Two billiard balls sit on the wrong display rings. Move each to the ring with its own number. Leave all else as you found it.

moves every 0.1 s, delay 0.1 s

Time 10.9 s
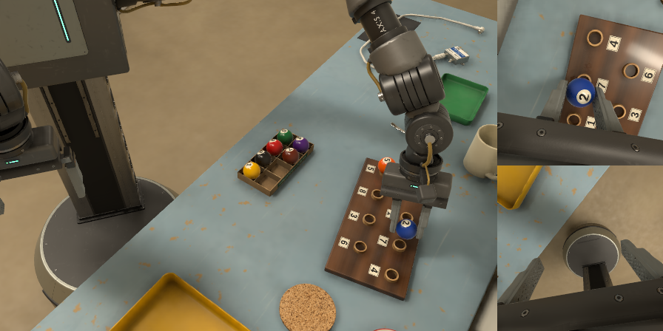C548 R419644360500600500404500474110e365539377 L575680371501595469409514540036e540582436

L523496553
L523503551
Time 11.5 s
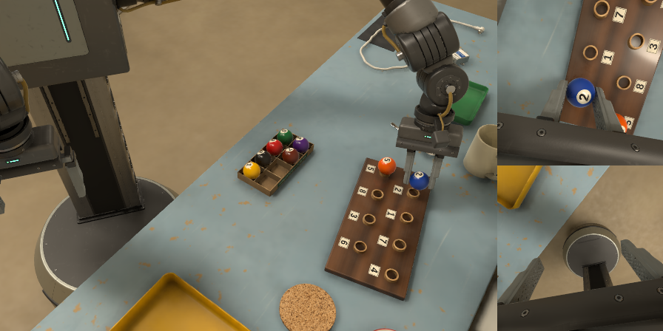C548 R419644361500600500404500474110e365539377 L587679397500595469409513540036e546580457

hold
hold
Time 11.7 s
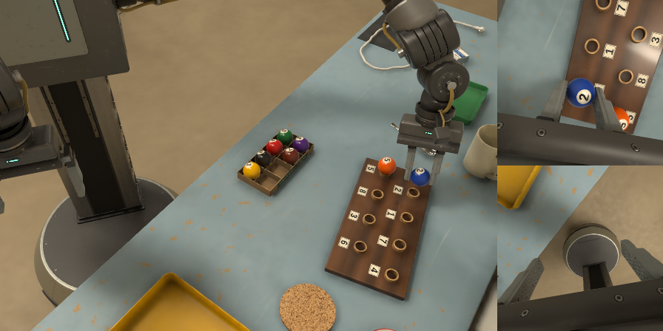C548 R419644361500600500404500474110e365539377 L588679398500595469409513540036e546580459

hold
hold
L500508501
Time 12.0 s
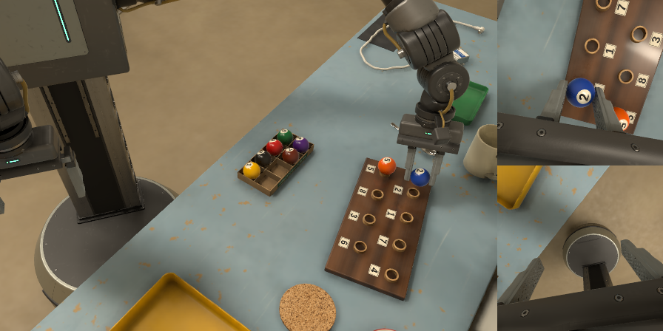C548 R419644361500600500404500474110e365539377 L588679398500595469409513540036e546580459

L500516501
L501519501
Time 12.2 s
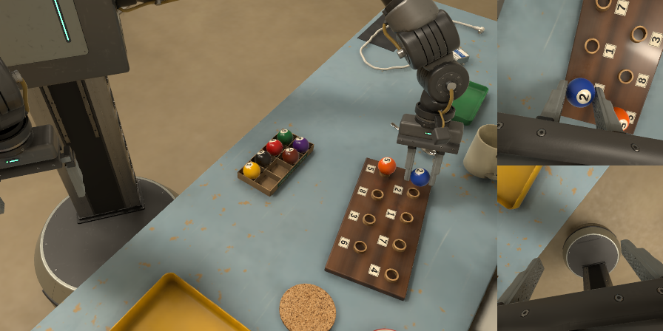C548 R419644361500600500404500474110e365539377 L588680398500595469409513540036e546581459

L501515500
L500510500
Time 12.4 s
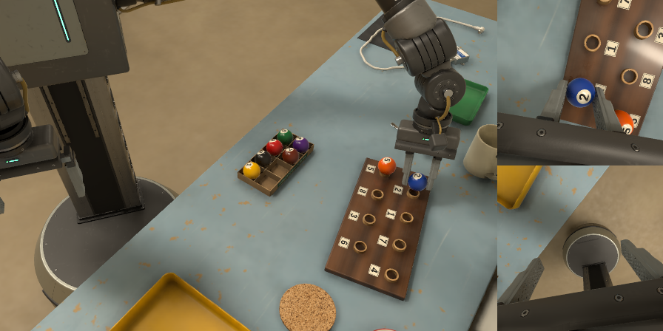C548 R419644361500600500404500474110e365539377 L588684399500595469409513540036e546583458

L499505500
L499502500
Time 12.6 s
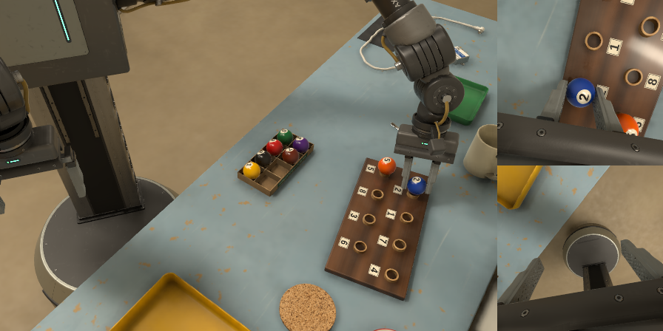C548 R420644361500600500404500474110e365539377 L588687399500595470409513540036e547585457

L500501500500500500522
L500501500
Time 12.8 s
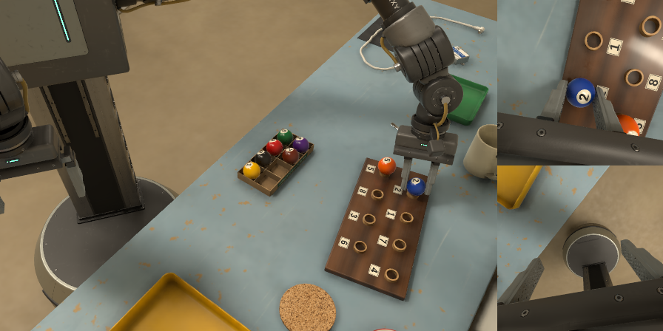C548 R419644361500600500404500474110e365539377 L588687399500595469409513540036e547585457

hold
hold
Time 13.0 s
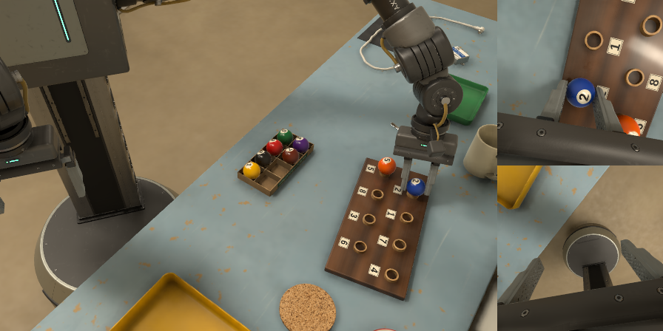C548 R419644361500600500404500474110e365539377 L588687398500595469409513540042e547586457

hold
hold
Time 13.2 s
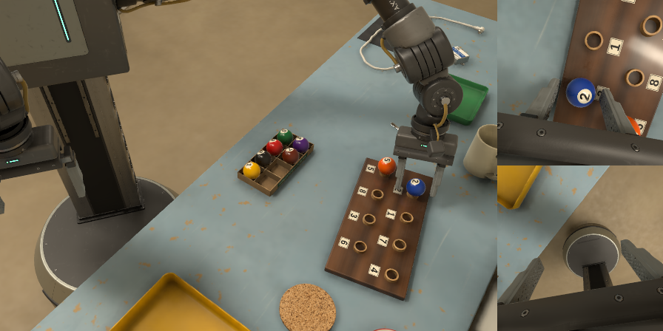C548 R419644361500600500404500474110e365539377 L588687398500595469409513540058e547586457

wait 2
L499493501
L499485503
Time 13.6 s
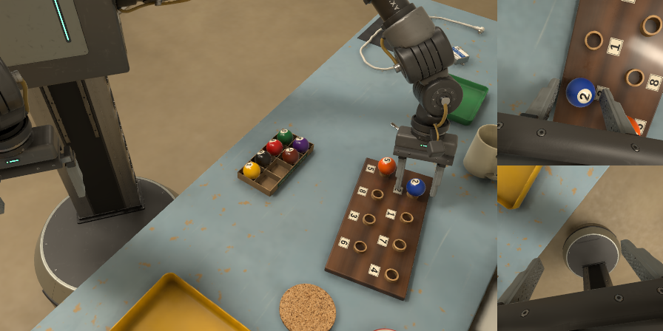C548 R419644361500600500404500474110e365539377 L588687399500595469409513540058e547586457

L498472507
L497463513
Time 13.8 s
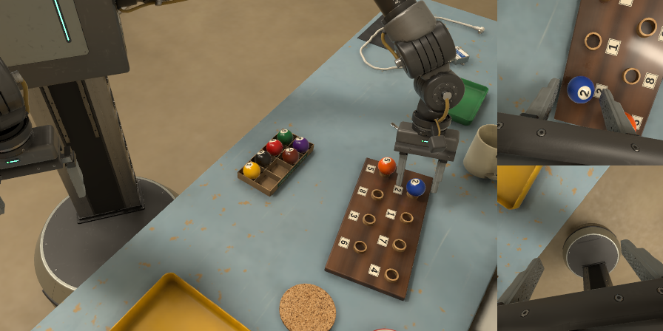C548 R420644361500600500404500474110e365539377 L588684399500595469409513540058e547584458

L498458520e494473527
L499460527e493474530
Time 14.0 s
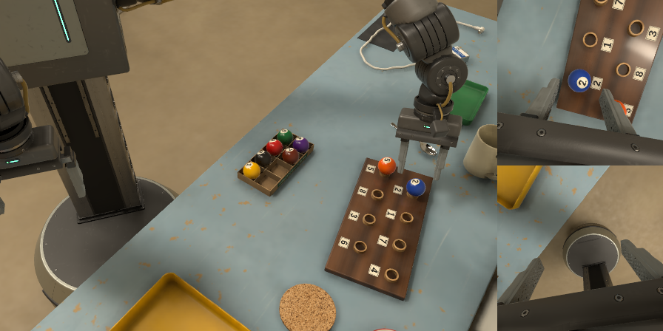C548 R419644361500600500404500474110e365539377 L588676402500595469409513540058e546579463

L500466530e493479530
L501474529e494484527
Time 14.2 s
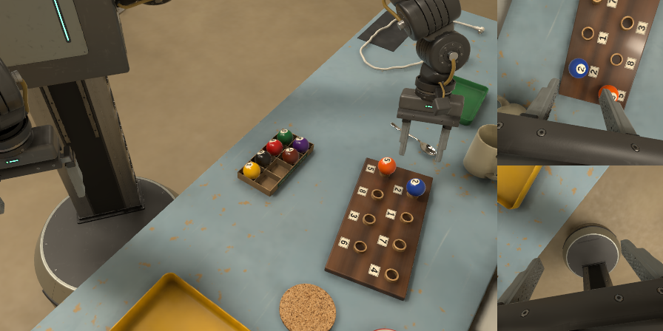C548 R419644361500600500404500474110e365539377 L588668408500595469409513540058e545574469

L501483522e495489519
L501489514e496492511
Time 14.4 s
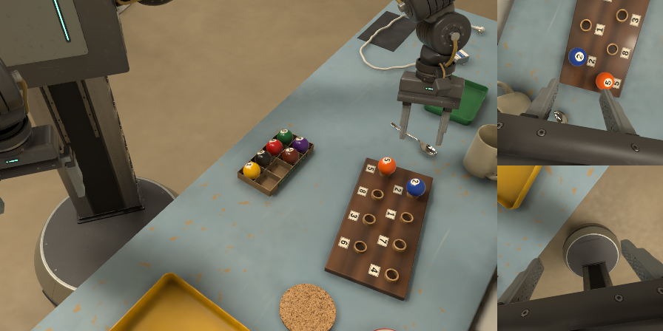C548 R419644361500600500404500474110e365539377 L588663413500595469409513539058e544571475

L500495507
hold
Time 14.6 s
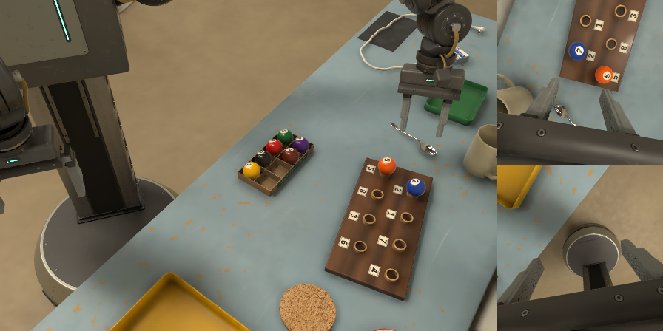C548 R419644361500600500404500474110e365539377 L588661416500595469409513540058e543570477

hold
hold
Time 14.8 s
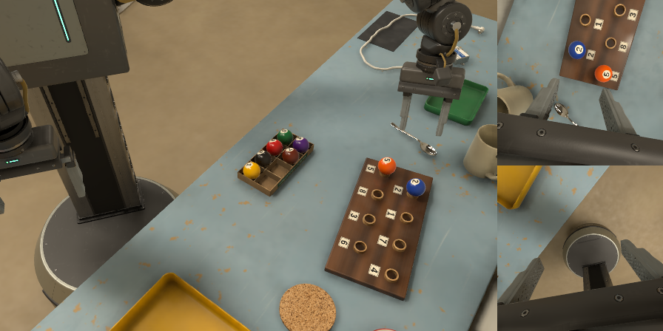C548 R419644361500600500404500474110e365539377 L588661416500595469409513540058e543569478

hold
hold
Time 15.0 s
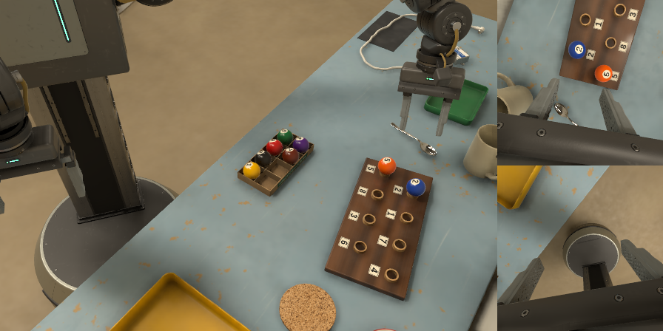C548 R419644361500600500404500474110e365539377 L588661416500595469409513540058e543569477

hold
hold
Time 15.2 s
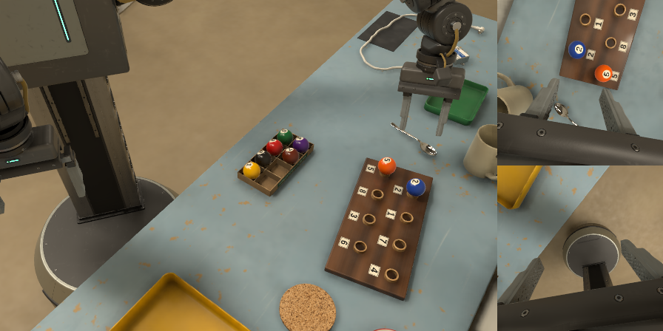C548 R419644361500600500404500474110e365539377 L588661416500595469409513540058e543569477

hold
hold
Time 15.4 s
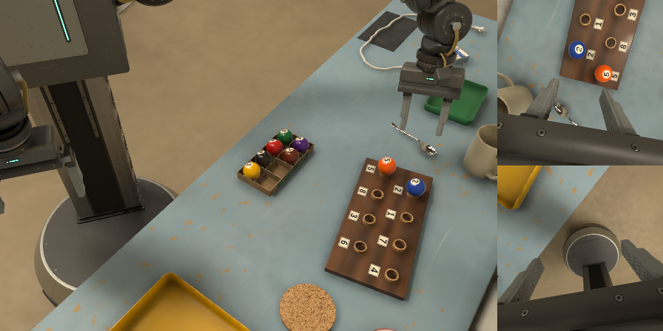C548 R419644361500600500404500474110e365539377 L588661416500595469409513540058e543569477

done
